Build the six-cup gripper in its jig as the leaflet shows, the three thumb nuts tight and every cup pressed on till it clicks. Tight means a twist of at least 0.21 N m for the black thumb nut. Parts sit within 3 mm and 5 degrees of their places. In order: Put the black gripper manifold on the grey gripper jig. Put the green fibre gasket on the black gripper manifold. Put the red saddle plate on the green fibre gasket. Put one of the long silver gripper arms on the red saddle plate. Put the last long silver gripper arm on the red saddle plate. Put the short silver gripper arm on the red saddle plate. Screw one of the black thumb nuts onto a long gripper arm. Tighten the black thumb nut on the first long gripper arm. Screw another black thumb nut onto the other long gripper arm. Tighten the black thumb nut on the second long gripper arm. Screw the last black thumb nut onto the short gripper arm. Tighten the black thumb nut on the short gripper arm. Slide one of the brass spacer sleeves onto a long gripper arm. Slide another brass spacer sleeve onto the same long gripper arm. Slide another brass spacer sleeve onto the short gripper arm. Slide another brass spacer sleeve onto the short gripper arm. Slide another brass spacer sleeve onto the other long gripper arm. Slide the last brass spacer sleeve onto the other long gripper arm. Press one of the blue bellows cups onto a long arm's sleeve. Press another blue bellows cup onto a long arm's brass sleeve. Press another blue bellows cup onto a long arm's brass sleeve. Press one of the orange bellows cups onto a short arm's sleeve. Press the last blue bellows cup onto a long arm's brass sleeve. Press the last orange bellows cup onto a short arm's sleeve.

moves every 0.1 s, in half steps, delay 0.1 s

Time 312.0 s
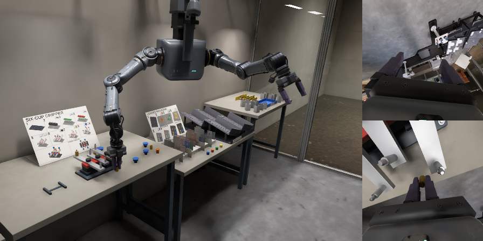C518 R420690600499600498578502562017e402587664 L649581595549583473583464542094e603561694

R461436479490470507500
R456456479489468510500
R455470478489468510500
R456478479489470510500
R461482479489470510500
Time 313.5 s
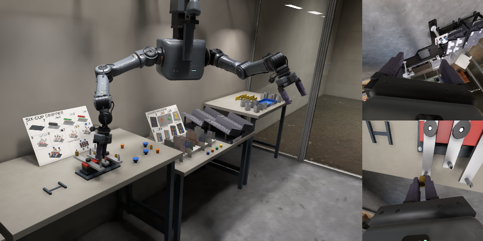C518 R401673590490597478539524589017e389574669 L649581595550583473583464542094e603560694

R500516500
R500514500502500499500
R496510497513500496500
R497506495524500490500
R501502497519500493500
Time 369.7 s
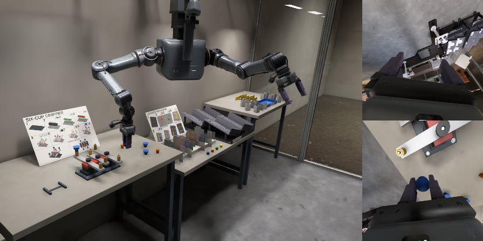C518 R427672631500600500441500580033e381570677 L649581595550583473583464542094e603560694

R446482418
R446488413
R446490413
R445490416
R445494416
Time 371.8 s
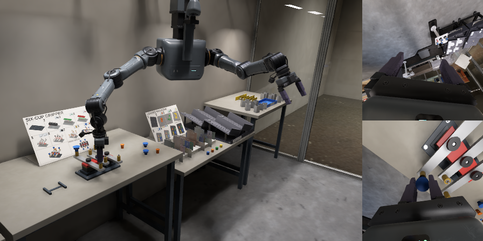C518 R401675590499600500483500599032e405579658 L649581595550583473583464542094e603560694

R502508499500556500500
R500508500500530500500
R500504500499510498500
hold
hold
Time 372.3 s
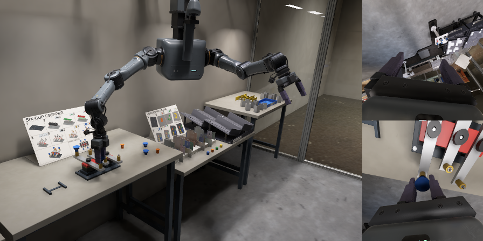C518 R401676590500600500526500597035e406581658 L649581595550583473583464542094e603560694

R500502500500500500490
R500504500500498500490
R500506500500498500490
R498508501
R498512501
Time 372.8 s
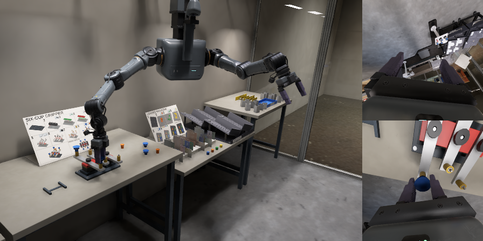C518 R401676590500600500526500597038e407581658 L649581595550583473583464542094e603560694

R497512504
hold
R496506504
R497500504
R499494503
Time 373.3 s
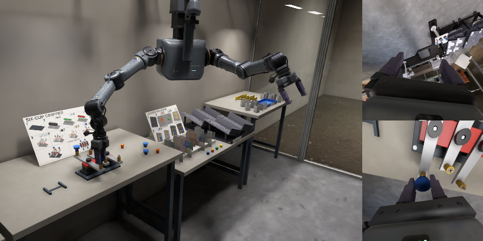C518 R401677589501600499525501597038e407581657 L649581594550583473583464542094e603560694

hold
R500500500
hold
hold
R500500500501502502500
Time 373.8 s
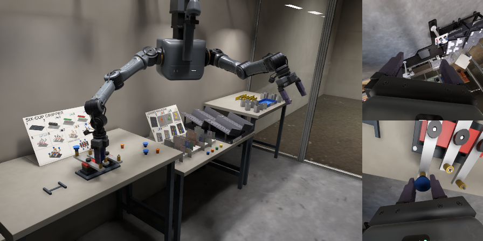C518 R401676590500600500526500597038e406581658 L649581595550583473583464542094e603560694

hold
R500506500
R498512501
R499514503
R497514504
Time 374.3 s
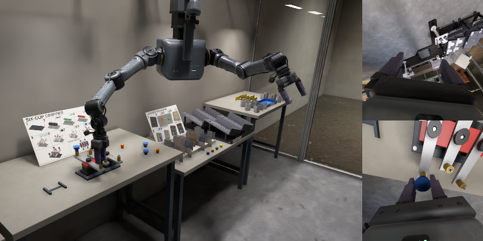C518 R402677589500600500526500596038e407581657 L649581594550583473583464542094e603560694

hold
hold
R496500504
R497492504
R500494500
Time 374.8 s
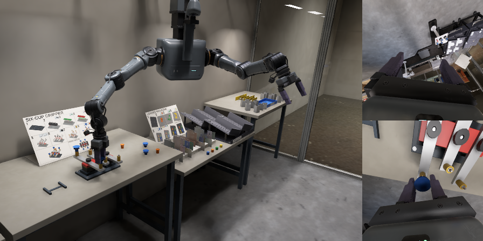C518 R401676590499600500526500596038e407581657 L649581594550583473583464542094e603560694

hold
hold
hold
R500500500
hold
hold
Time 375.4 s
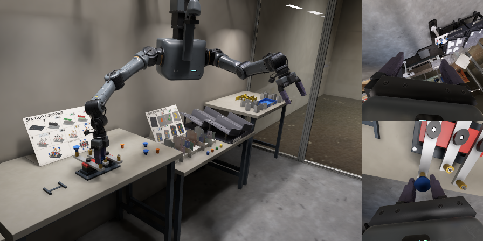C518 R401677590499600500526500596038e407581657 L649581595550583473583464542094e603560694

hold
R500500500
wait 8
R500500500500500500512
hold
hold
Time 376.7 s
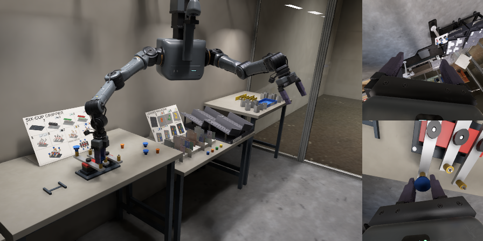C518 R401677590499600500526500596038e407581657 L649581595550583473583464542094e603560694

hold
hold
hold
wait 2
R503464505500500500504
R509430513500496500500
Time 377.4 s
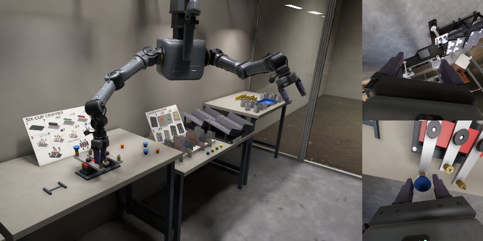C518 R402676590499600500526500596050e407581657 L649581595550583473583464542094e603560694

R517428534500490500500
R532446555500484500500e428468549
R542474575500478500500e432456547
R548500588502474499500
R552520595503474496500
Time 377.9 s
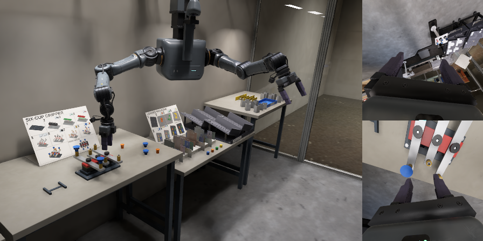C518 R409662604498600499512501599054e389572668 L649581595549583473583464542094e603560694

R553530592501474497500
R550536587502474499500
R547538586502476499500
R548540588501476497500
R548538588501474497500
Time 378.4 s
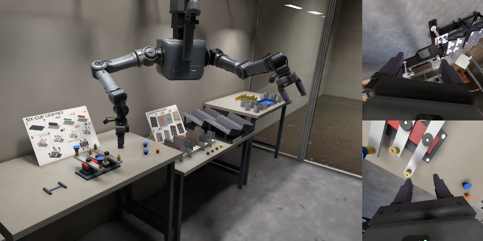C518 R423671628499600500488500599054e381569678 L649581595549583473583464542094e603560694

R547538586502474499500
R546538584500476500500
R547538586500476500500
R547538586500476500500
R547538586500474500500
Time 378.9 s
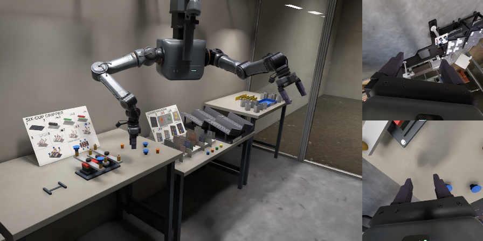C518 R437682655499600500463500593054e380573681 L649581595550583473583464542094e603560694

R549538585502474499500
R546538582502476499500
R544538579499478498500
R537538564499482498500
R526538547500486500500
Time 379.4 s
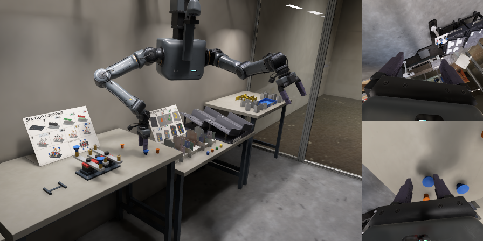C518 R449693677500600500443500582054e384585683 L649581595550583473583464542094e603560694

R512526525
R504510509500498500500
hold
hold
R502510499
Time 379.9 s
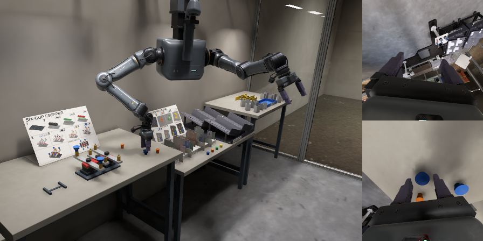C518 R451696680500600500440500580054e385588684 L649581595550583473583464542094e603560694

R502520499
R502526499
R499526498
R500520500
R500512500
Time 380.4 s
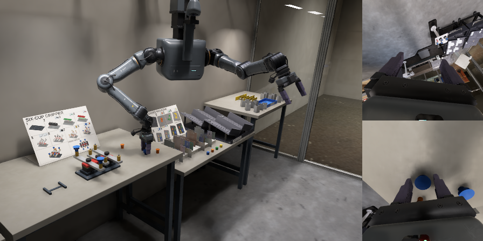C518 R451702680500600500440500580054e387591684 L649581595550583473583464542094e603560694

R500506500
hold
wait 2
R499500498500500500497
hold
hold
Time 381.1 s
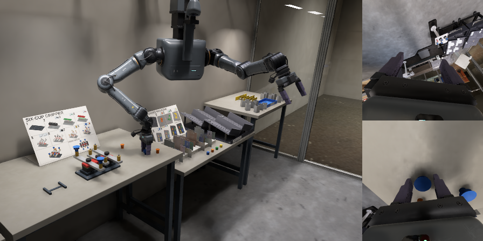C518 R451703680500600500440500580054e387591684 L649581595550583473583464542094e603560694

hold
R500500500500500500497
hold
R500500500500500500497
hold
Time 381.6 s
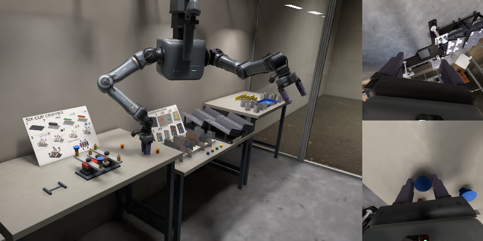C518 R451703680500600500440500580045e387591684 L649581595550583473583464542094e603560694

R500500500500500500497
hold
R500500500500500500497
hold
R500500500500500500497
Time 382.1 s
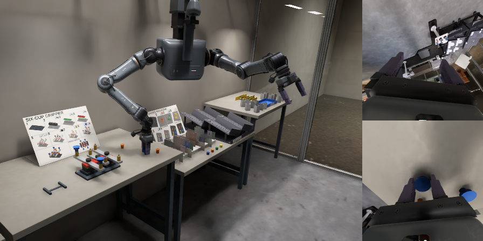C518 R451703680500600500440500580040e387591684 L649581595550583473583464542094e603560694

hold
hold
R500500500500500500497
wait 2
R495470489500500500497
R489440474
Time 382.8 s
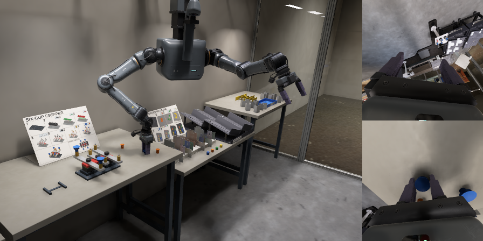C518 R451703680500600500440500580036e387591684 L649581595550583473583464542094e603560694

R476438447
R466450428
R461458417502500499497
R459464413
R458468411
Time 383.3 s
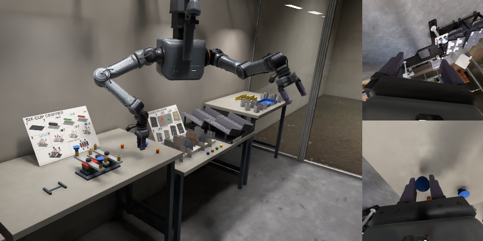C518 R444689664500600500440500580034e382580681 L649581595550583473583464542094e603560694

R458468411
R458468411
R461468412499500503497
R459468413
R459468413500500500500
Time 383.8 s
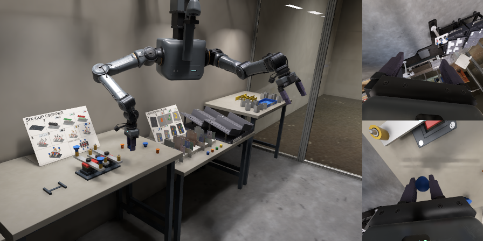C518 R433680640500600500440500580033e382574678 L649581595550583473583464542094e603560694

R459470413
R463474418
R471486432
R478500451
R486504476
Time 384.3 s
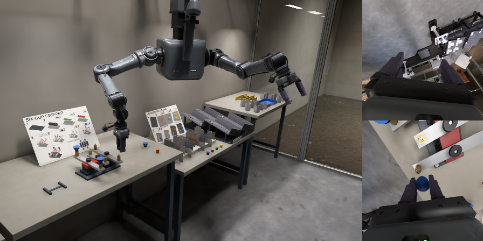C518 R422673617500600501440500580032e386574673 L649581594550583473583464542094e603560694

R496502491
hold
hold
R498504501500506500497
R498510501498516501500
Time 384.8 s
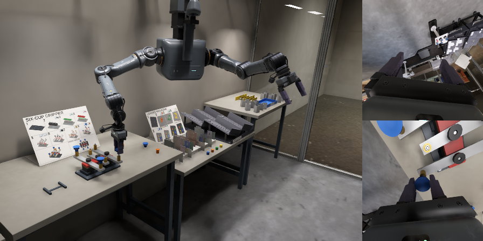C518 R421673614500600500440500580037e387575672 L649581595550583473583464542094e603560694

R500510500498540501500
R500506500500566500507
R500504500500582500500
R500506500500586500507
R502506499500574500500
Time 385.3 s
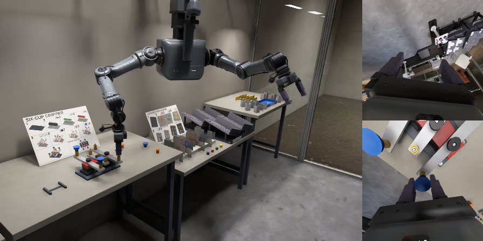C518 R420675614499600500483500599039e388577672 L649581595550583473583464542094e603560694

R500504500500554500500e502502499
R500502500500530500500
R499500498500510500507
hold
hold
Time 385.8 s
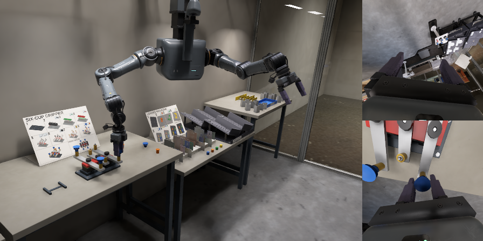C518 R420676614499600501526500597039e388578672 L649581595550583473583464542094e603560694

R500502500499500498490
R500504500
R500506500
R498510501
R498512501
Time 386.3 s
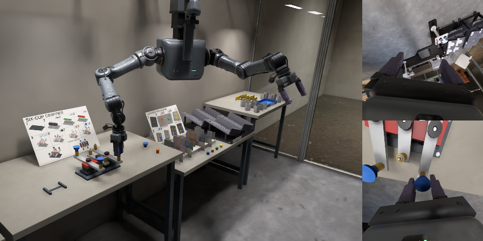C518 R421677614501600500526500597039e388578672 L649581595550583473583464542094e603560694

R496512502
hold
R496508504
R496500504
R497494504
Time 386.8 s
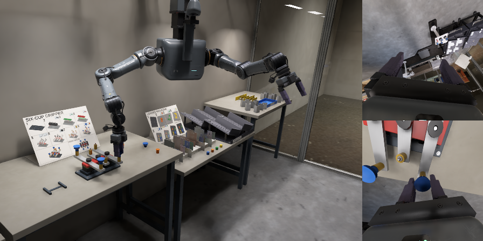C518 R421677614501600500526500597039e388579672 L649581594550583473583464542094e603560694

hold
hold
R500500500
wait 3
R500504500500498500500
R500508500
R498514501
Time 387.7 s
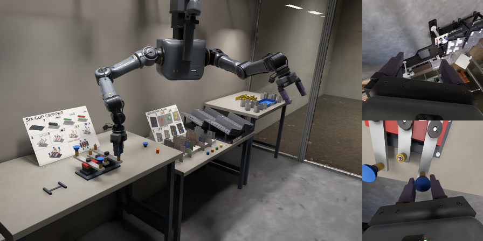C518 R420676614500600500526500597039e388578672 L649581595550583473583464542094e603560694

R498516501
R496516504
hold
R494510505
R494500505
